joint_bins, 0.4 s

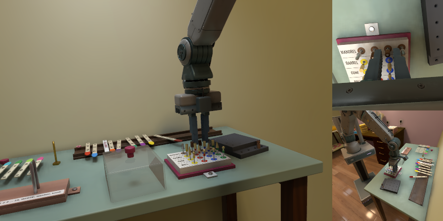R joints -8 46 18 92 -18 45 9, 586 194 54, 0 0 -100, 42 -91 0, 17. Torso joints 560. Camera -25 176 232, 97 16 -16, 15 -99 -8

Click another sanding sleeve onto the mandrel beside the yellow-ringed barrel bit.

128 126 129 129 129 130 128 51 128
